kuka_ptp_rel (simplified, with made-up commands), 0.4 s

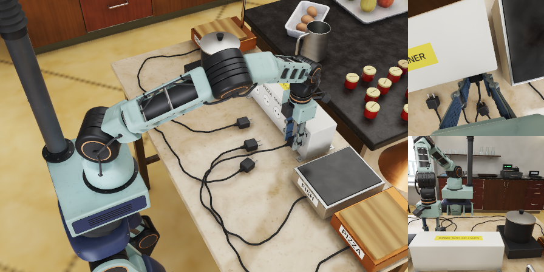R joints 30 54 42 83 -40 58 22, 606 -44 77, 1 -1 -100, -1 -100 1, 35. Torso joints 403. Base. Camera -64 -791 1139, 29 61 -73, 90 -44 -1

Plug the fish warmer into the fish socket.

PTP_REL {A1 -0.08, A2 0.34, A3 0.01, A4 -0.46, A5 0.11, A6 0.37, A7 -0.24}
GRIP(58.0)
SET_base({forward -0.4, left 0.0, turn_left -0.01})
